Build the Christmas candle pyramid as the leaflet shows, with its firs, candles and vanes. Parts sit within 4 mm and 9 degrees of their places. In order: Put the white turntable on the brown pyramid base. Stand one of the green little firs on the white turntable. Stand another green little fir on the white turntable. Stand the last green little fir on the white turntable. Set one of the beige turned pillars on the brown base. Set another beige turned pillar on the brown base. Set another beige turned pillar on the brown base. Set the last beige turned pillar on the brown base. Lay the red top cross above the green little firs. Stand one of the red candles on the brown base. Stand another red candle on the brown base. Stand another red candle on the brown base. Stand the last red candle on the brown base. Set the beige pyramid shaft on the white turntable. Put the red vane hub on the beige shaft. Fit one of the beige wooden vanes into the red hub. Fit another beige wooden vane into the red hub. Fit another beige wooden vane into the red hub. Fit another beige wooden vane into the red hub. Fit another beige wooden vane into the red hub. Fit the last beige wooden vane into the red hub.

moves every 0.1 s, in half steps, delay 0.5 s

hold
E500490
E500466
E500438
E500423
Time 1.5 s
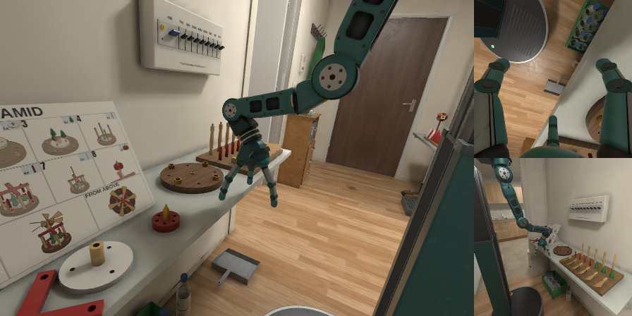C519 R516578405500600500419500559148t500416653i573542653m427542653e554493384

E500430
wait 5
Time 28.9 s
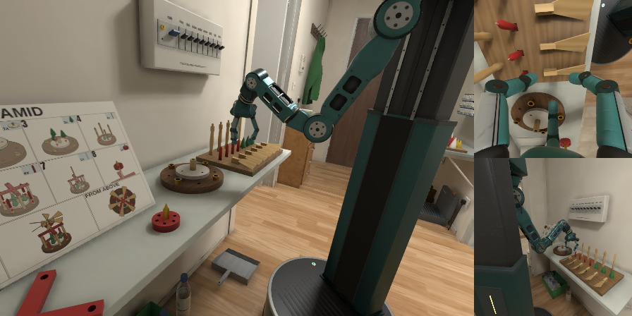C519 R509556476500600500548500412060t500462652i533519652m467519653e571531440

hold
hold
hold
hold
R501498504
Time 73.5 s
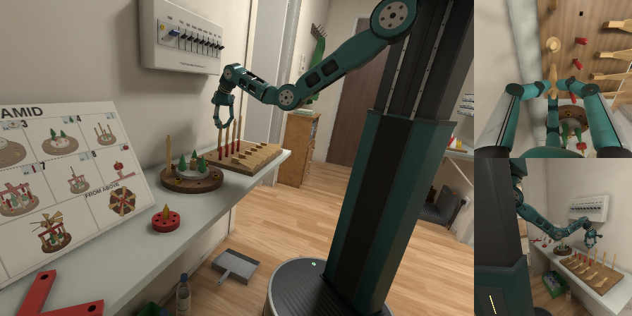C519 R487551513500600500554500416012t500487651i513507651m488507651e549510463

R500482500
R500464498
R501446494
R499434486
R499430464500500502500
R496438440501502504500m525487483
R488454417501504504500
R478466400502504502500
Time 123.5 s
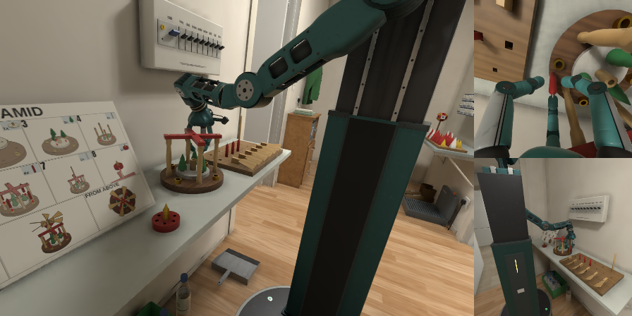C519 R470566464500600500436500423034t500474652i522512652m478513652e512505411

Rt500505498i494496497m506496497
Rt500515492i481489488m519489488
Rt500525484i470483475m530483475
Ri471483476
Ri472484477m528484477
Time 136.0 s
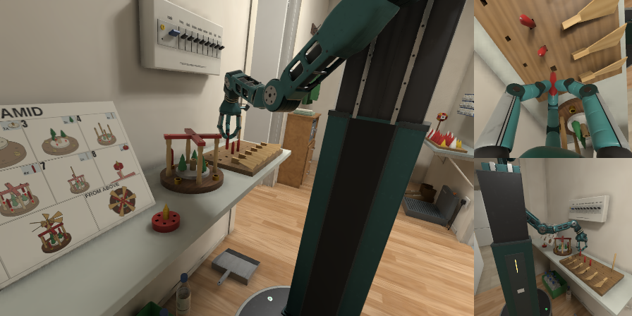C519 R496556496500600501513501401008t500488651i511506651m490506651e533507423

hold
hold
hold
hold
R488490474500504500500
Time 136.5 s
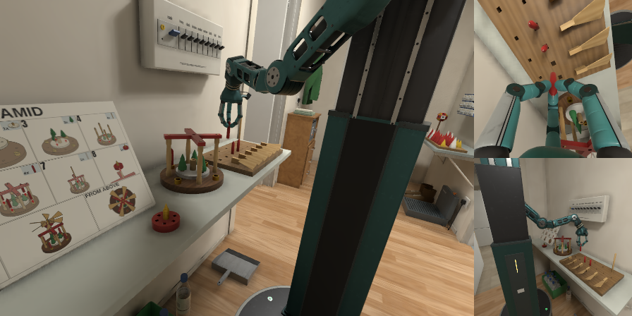C519 R496545496500600500513500401008t500488651i511506651m490506651e533495423

R475478448500506500500
R461470421500508500500
R455466407500508500500
R453464400500510500500
R452462402498510499500
R452462402498510499500
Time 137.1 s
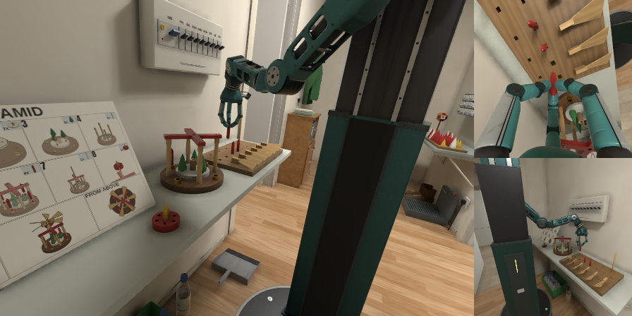C519 R496545496500600500512500401008t500488651i511506651m490506651e533496422

R453464400498510499500
R453468400498510499500
R452470402498510499500
R457478407498510499500
R461486415498508499500
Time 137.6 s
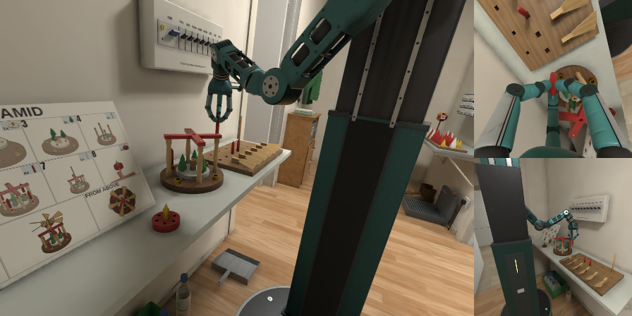C519 R484536471499600501504502400007t500488651i511506651m490506651e528502409

R463498422498510499500
R465508424498512499500
R467526425498516499500
R469542425499522498500
R474564435499530498500
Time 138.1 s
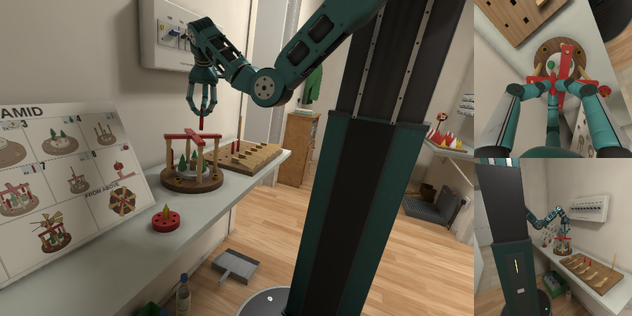C519 R472528446499600501495501400007t500488651i511506651m490506651e521502398

R479576447499534498500
R490574468496526499500
R495556486498514499500
R501532498
hold
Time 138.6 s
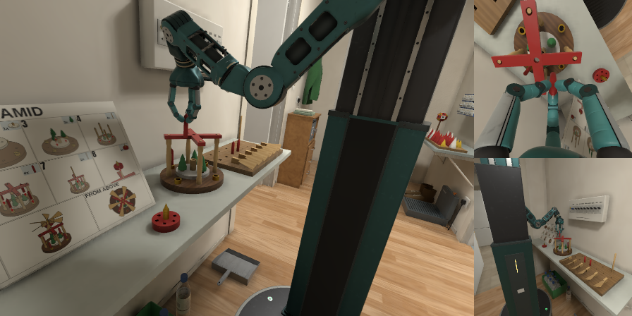C519 R463532426500600501481500402007t500488651i511506651m490506651e516502389

R500500500499500502500
R500500500
R500504500
R500516500
R500532500
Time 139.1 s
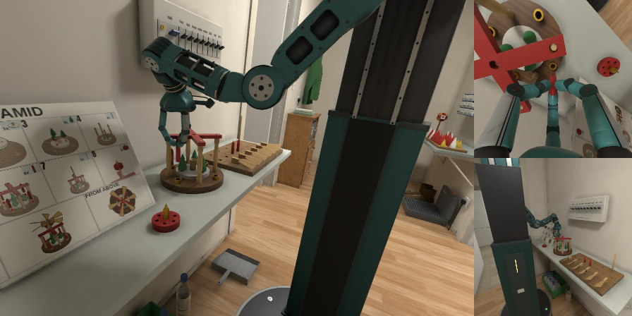C519 R460548418501600499463500407007t500488651i511506651m490506651e515502385

R500540500
R500540500
R500538500
R500536500
R500530500
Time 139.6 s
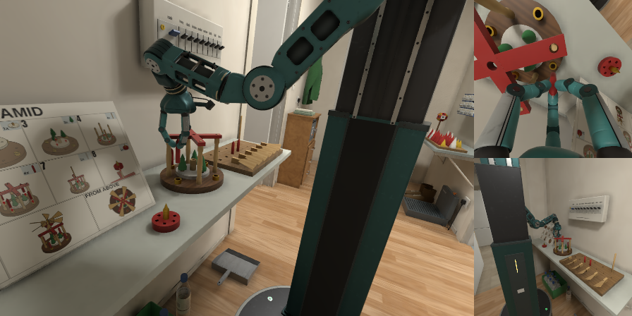C519 R460549418500600499463499407007t500488651i511506651m490506651e516503385

R500522500
R500516500
R500512500
R500506500
hold
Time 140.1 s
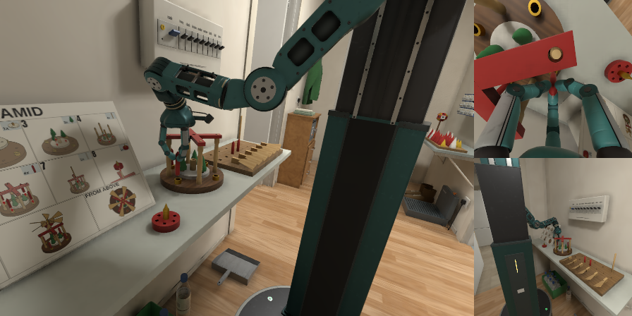C519 R460560418501600499463499407007t500488651i511506651m490506651e516503385

hold
R501508498t500511494i485491490m515492490
R501514498t500501500i499500500m501500500
R500512500t500499500i501500500m499500500
Rt500499500i501501500m499501500
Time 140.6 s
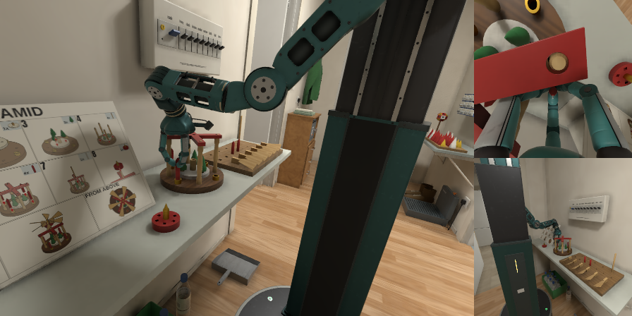C519 R460564418501600499463499407007t500488651i511506651m490506651e516503385

Rt500498499i501501499m499501499
Rt500498499i502501499m498501499
Rt500490500i508505500m491505500
R501498498t500490501i509505501m491505501
R501480498
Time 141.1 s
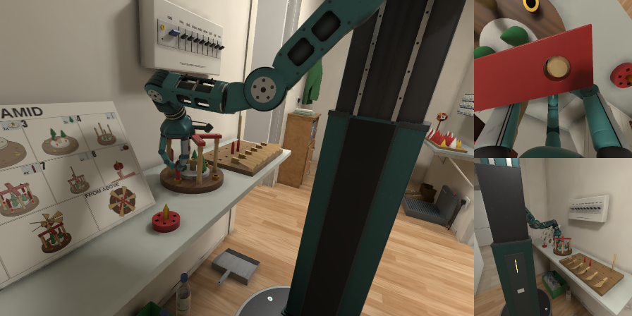C519 R460566418501600499463499407011t500486652i512507652m489507652e516503385

R501462498t500497501i503502501
R500452494
R502452486501498498500
R504452478502492499500
R506456469502486501500
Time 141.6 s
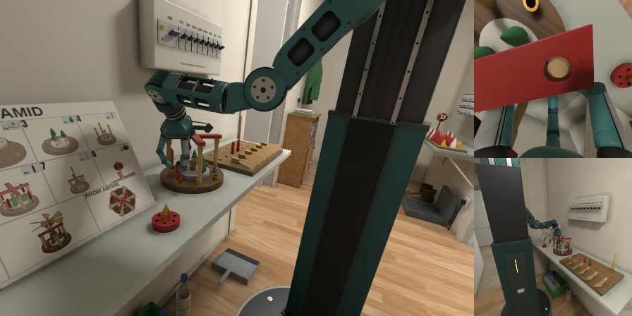C519 R460565418501600499463499407030t500476651i520511651m480511651e516503385

R519470451500480500500
R533488439500474500500
R548510424500472500500
R558528416499472502500
R565540414499478502500
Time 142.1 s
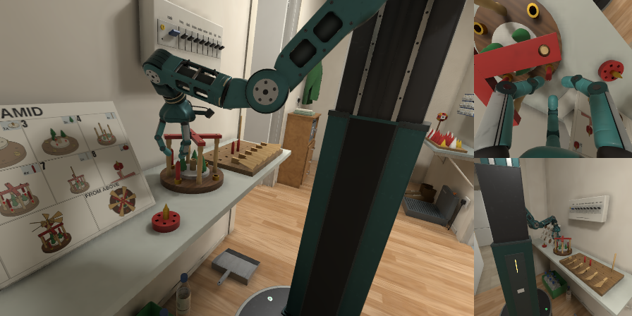C519 R460553415501600500467501406034t500475652i522513652m479512652e517504383

R564542418498484499500
R551536433
R538526452
R519514474
R506504491
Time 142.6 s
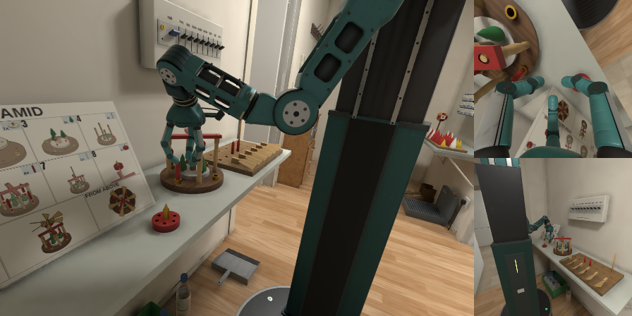C519 R469553399500600501487501401034t500475652i522513652m479512652e531512375

hold
hold
R500500500
B494500505
B484500513
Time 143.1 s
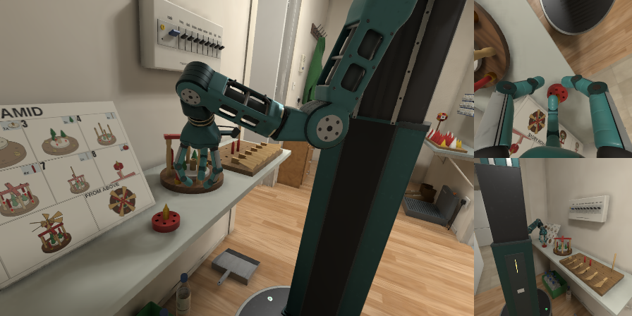C519 R481561383500600500494500400034t500475652i522513652m479512652e545517370

B471499524
R505496504 B460499533
B451498541
R503498503 B443498547
B437497552
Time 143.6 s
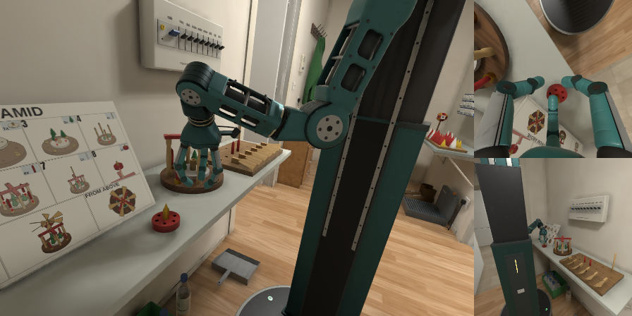C519 R482561383500600500495500400034t500475652i522513652m479512652e545517370

B433497554
B432496556
B433496555
B436497551
B441497546
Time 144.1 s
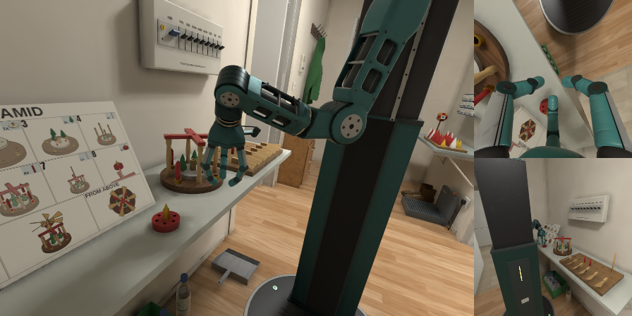C519 R496561388500600500507500400034t500475652i522513652m479512652e561517383

B448498542
B457498535
B468499525
B480499516
R497502497 B491499505
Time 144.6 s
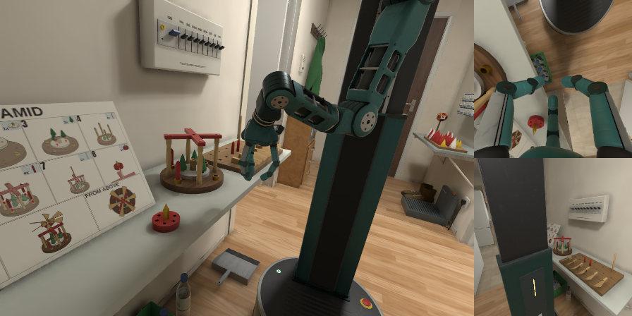C519 R520561402500600500528500404034t500475652i522513652m479512652e582517408

B499500497
B501500488
R500500497 B501500478
B500500469
B500500460
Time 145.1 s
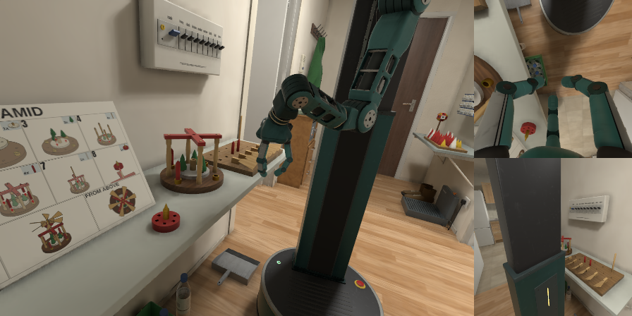C519 R529561410500600500538500407034t500475652i522513652m479512652e592517424

R500500503500502500500 B500500452
R499500502 B500500444
B500500438
B500499432
B500499426
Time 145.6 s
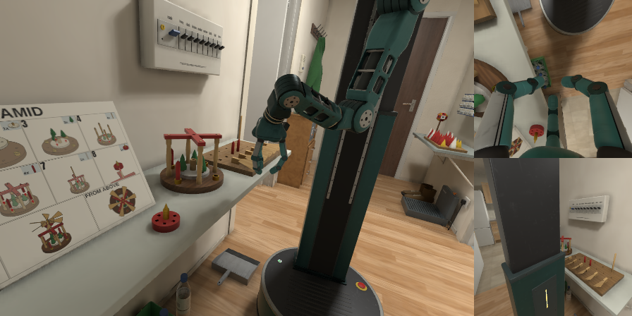C519 R526561416500600500531500405034t500475652i522513652m479512652e590517426

B500499421
B500499418
B500499416
R500500500 B499499415
B499499415
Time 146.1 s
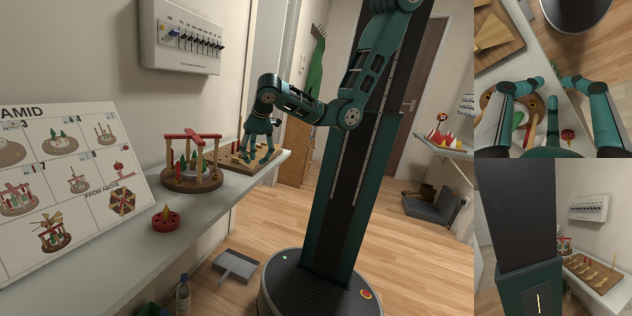C519 R520561436500600500508500400034t500475652i522513652m479512652e585517432

B500499416
B500499417
B500499420
B499499424
B499499429
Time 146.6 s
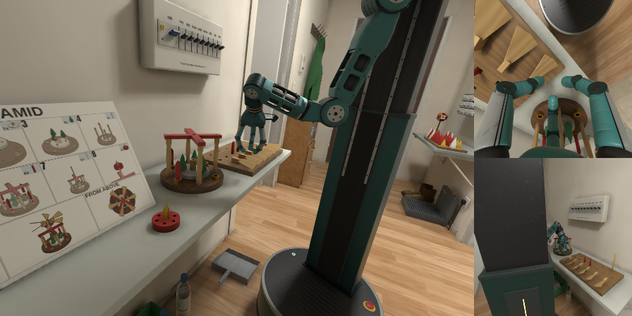C519 R519561466500600500478500402034t500475652i522513652m479512652e579517442

B499499435
B500499441
B500499449
R498500499 B500499457
B499499466
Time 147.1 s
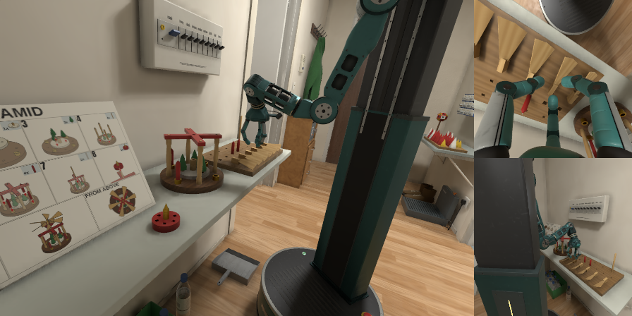C519 R526561493500600500451500413034t500475652i522513652m479512652e577517453

B499499474
B499499483
R499500498
hold
R499500498
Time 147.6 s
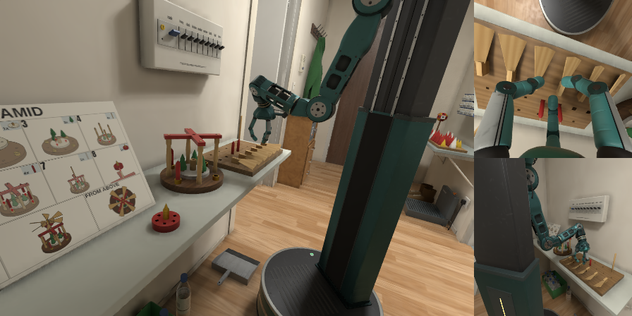C519 R535561509500600500435500424034t500475652i522513652m479512652e578517461

hold
hold
R485490500500486500500 B500500500
R464480498500472500500
R441468495501460502500
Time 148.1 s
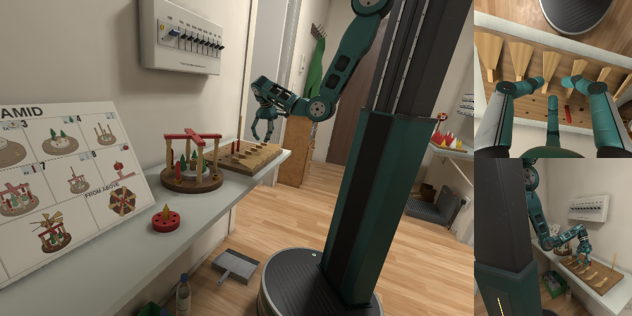C519 R537561512500600500432500426034t500475652i522513652m479512652e578517463

R424458491501452502500
R413452490500448500500
R408454490500450500500
R413470490500454500500
R420492491500460500500
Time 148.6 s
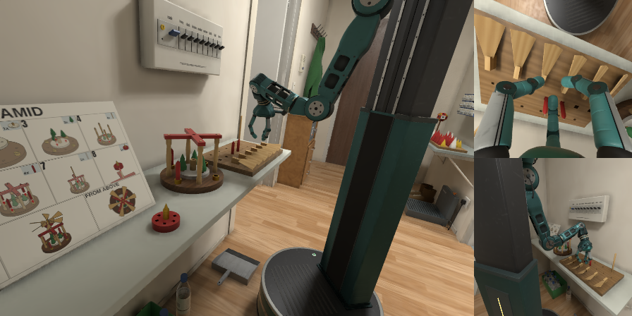C519 R533558512500600500442500418034t500475652i522513652m479512652e577517463

R440526493500470500500
R463554494500482500500
R483560496499490503500
R493548499
R500528500501500502500
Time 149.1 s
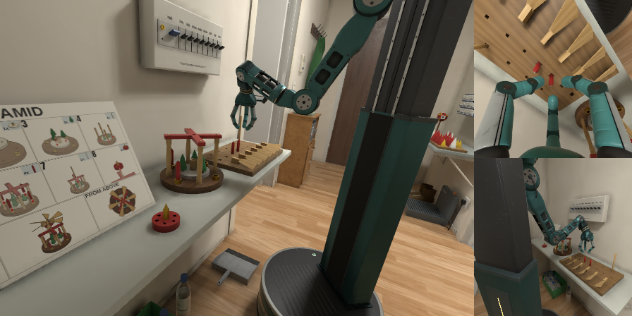C519 R510548510500600500483500401034t500475652i522513652m479512652e565512466

hold
hold
hold
R500520500t500505500i496498500m504498500
R499540498t500511500i491495500m508495500
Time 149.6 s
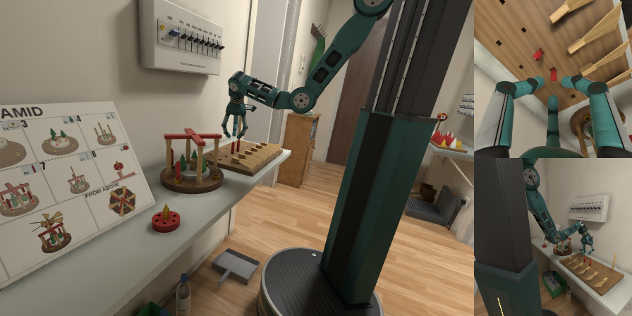C519 R503559509500600500496500400034t500475652i522513652m479512652e562511465

R499546498t500511500i490494500m509495500
R499540498t500505500i496497500m504498500
R500524500t500507496i490494495m510494495
Rt500502500i499499500m501499500
Rt500499500m499500500
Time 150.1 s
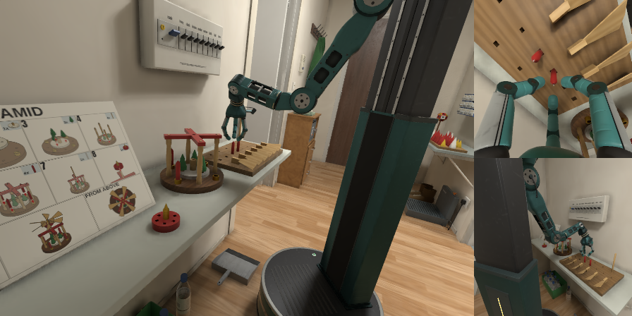C519 R503563509500600500495500400030t500477652i520512652m480512652e562511465

Rt500510496i487493493m512493493
Rt500520488i474485481m525485482
Rt500526483i469482473m531482474
Rt500524484i470483475m529483476
Rt500523485i471483476m528484477
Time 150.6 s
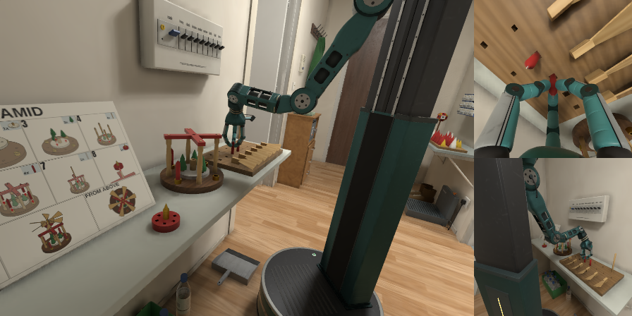C519 R503570509500600500495500400012t500486652i512507652m487507651e562512465

Rm529483477
R500498500t500524484i470483474m529483476
R500482500
R500464500
R498450496
R495440493500498500500
R486426478500490500500
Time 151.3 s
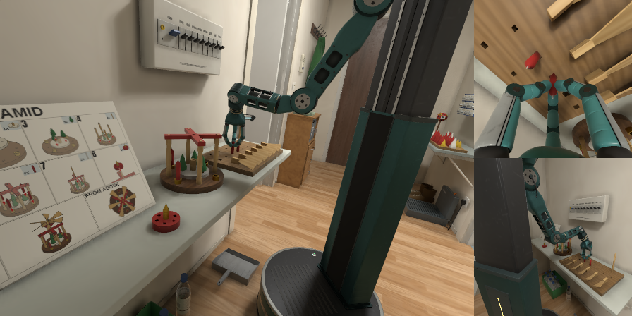C519 R503570509500600500495500400007t500488651i510506651m489506650e562512465

R477418458500482500500
R465428435500472500500
R456446419499466498500
R451464408497462499500
R449474402498460501500
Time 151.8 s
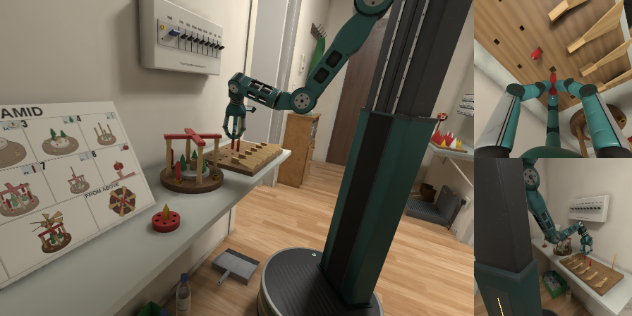C519 R502558508500600500496500400007t500488651i510506651m489506650e562512465

R448484400498458501500
R447492403500458500500
R450512406500460500500
R454530413498462501500
R466552436498472501500
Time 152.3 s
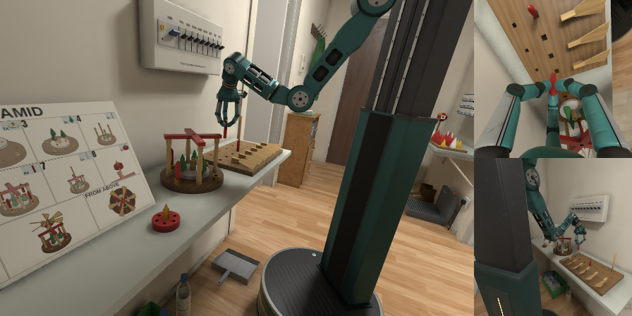C519 R492543488500600500524500403007t500488651i510506651m489506650e557510460

R478568459498482501500
R491568480498492501500
R498554494
R500530500
hold
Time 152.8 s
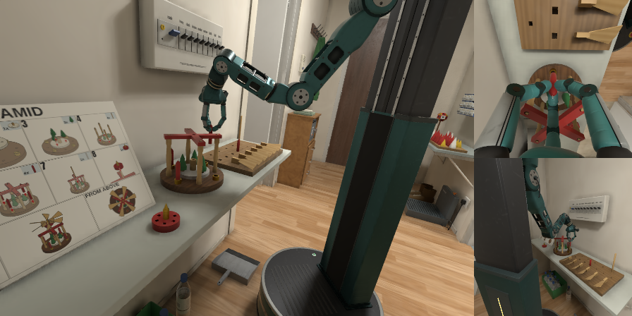C519 R478546464500600500557500418007t500488651i510506651m489506650e552508451

hold
hold
R500512500
R499522503
R501522502
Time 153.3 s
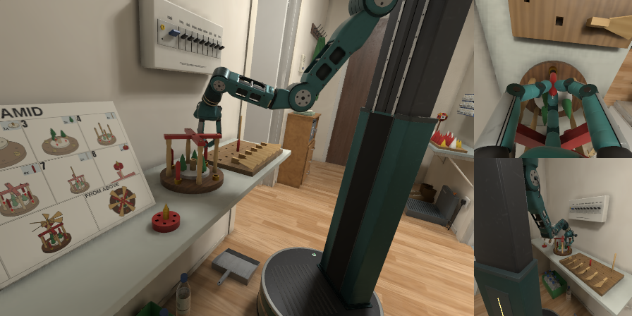C519 R477559460500600499561499421007t500488651i510506651m489506650e553508449

R500514500
R500510500
R500510500
hold
hold
R500500500
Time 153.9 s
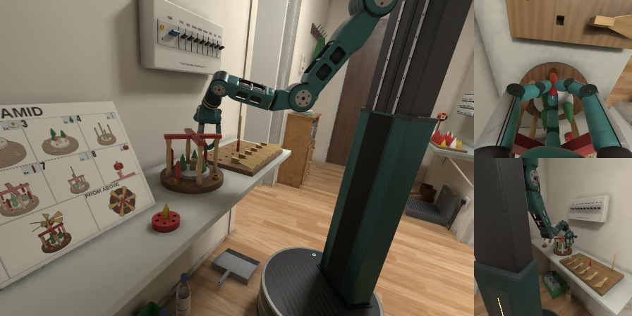C519 R476562460500600499561499421007t500488651i510506651m489506650e553508449

hold
R500502500t500519489i476486482m523486484
R500508500t500507497i491495495m508495496
R500512500t500499500i501500500m499500500
R500510500t500499500
Rt500499499i501501499m499501499
Rt500498500i501501500m499501500
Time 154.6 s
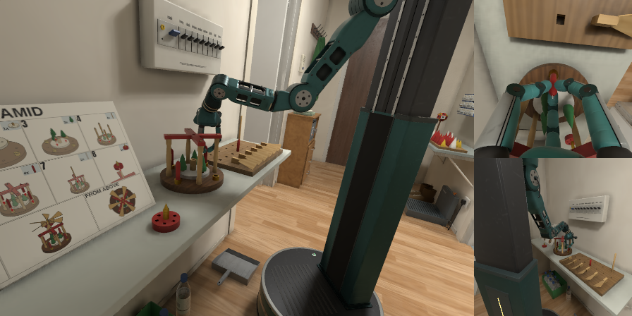C519 R476564460500600499561500421007t500488651i510506651m489506650e553509449

Rt500494500i506503500m495503500
Rt500489501i510506501m491505501
R500496500t500491501i508505501
R500480500m495503501
R501462502500498500500i502501501m498501501
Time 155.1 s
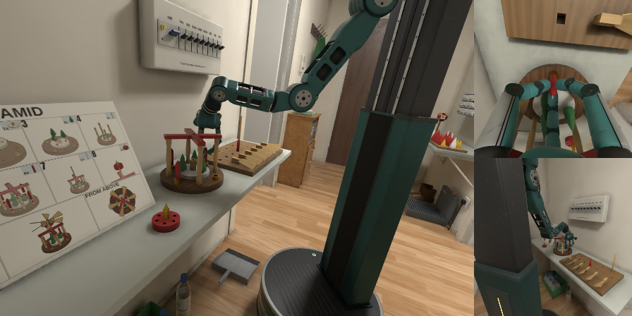C519 R476566460500600499561500421012t500486651i512507651m487507651e553508449

R503452503
R506450508
R511444521
R518438536500502500500
R532442558
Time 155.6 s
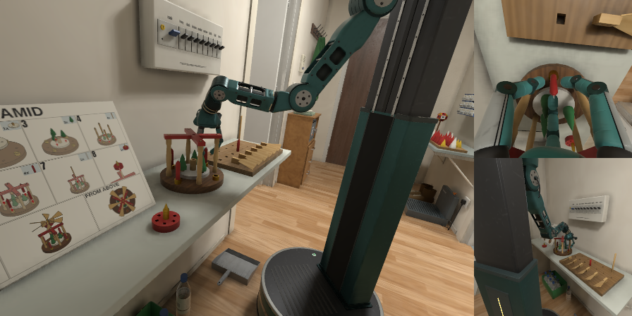C519 R476565460500600499561500421032t500475652i521512652m479512651e553509449

R543452579500504500500
R550466594499506498500
R552478600499506498500
R553488601502506499500
R553492601502506499500
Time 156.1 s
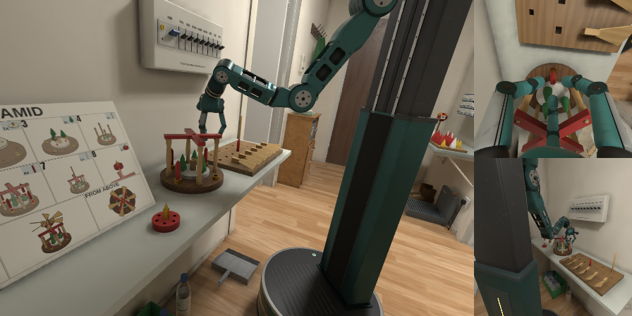C519 R479550465499600499562500421034t500475652i522513652m478513652e554509451

R553496601
R553500601502504499500
R551512598502506499500
R551530591
R540558572500504500500
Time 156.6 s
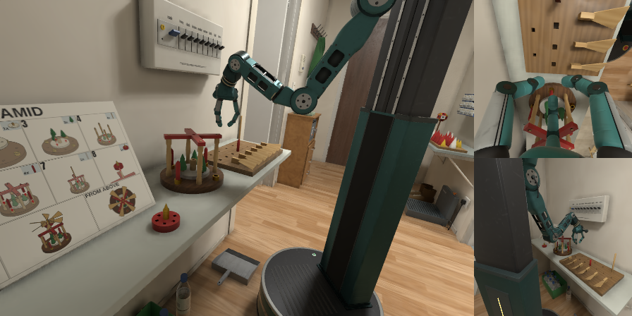C519 R491542488499600499558500419034t500475652i522513652m478513652e560512460

R526578550
R513576525
R506558508
R500532500
hold
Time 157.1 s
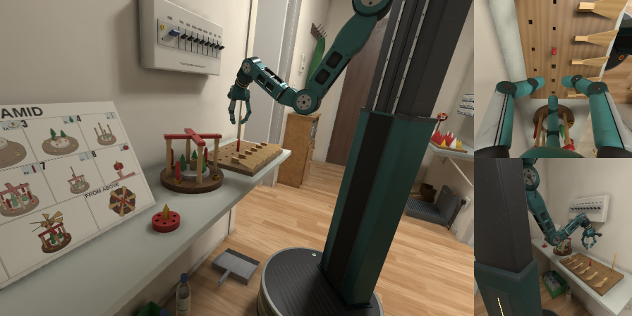C519 R504543512500600499555500416034t500475652i522513652m478513652e567513468

hold
R500500500
R500504500t500502500i498499500m502499500
R500520500502500499500t500508500i493496500m507496500
R502538499t500511500i490494500m510494500
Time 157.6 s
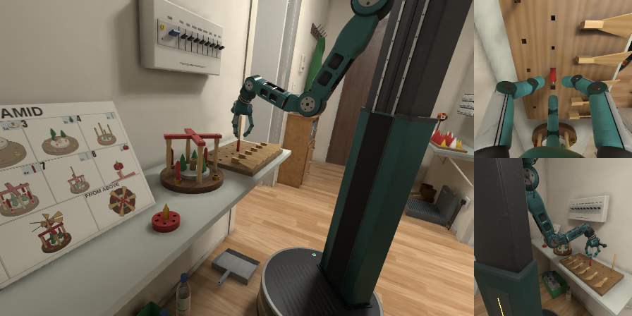C519 R509560521500600499554499416034t500475652i522513652m478513652e571514468

R501546497t500511500i490494500m510494500
R502542499t500507497i490494495m509495495
R500526500t500501500i498499500m501499500
Rt500505498i492495496m507496497
Rt500514493i483490490m517490491
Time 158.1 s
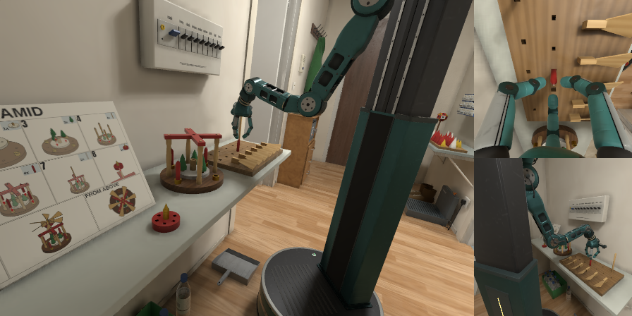C519 R509563521500600500554500416026t500479652i519511653m482511652e571514468

Rt500523486i472484479m528484479
Rt500524485i471483477m528483477
Rt500522487i474485480m526485480
Rt500520488i475485481m525485482
Rt500520489i476486482m524486483
